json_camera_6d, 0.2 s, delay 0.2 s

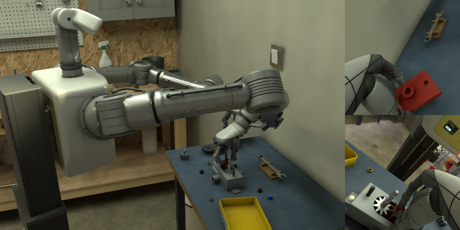R 193 173 1232, -1 93 37, -96 9 -25, 0, tips 18 40 122, 21 62 124, 7 47 73, -11 43 65. L 277 75 1495, 3 93 37, -91 -12 39, 51, tips 13 -16 134, 26 -83 135, 7 -83 135, -11 -46 60. Base. Camera 692, -4 -93 -37
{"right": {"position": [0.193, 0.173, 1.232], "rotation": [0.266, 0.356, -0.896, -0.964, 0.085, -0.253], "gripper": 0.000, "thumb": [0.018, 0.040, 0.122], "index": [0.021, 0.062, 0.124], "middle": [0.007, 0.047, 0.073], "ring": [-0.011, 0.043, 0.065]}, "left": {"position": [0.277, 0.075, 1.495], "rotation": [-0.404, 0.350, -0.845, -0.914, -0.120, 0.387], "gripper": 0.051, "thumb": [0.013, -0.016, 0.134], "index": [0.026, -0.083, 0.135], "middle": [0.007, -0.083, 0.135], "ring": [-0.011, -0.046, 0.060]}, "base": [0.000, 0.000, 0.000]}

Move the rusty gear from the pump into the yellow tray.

{"right": {"position": [0.193, 0.154, 1.223], "rotation": [0.266, 0.356, -0.896, -0.964, 0.085, -0.252], "gripper": 0.000, "thumb": [0.019, 0.055, 0.116], "index": [0.022, 0.049, 0.116], "middle": [0.007, 0.048, 0.069], "ring": [-0.011, 0.045, 0.061]}, "left": {"position": [0.277, 0.074, 1.495], "rotation": [-0.403, 0.351, -0.845, -0.914, -0.120, 0.387], "gripper": 0.036, "thumb": [0.015, -0.034, 0.131], "index": [0.024, -0.074, 0.134], "middle": [0.007, -0.074, 0.133], "ring": [-0.011, -0.046, 0.060]}, "base": [0.000, 0.000, 0.000]}
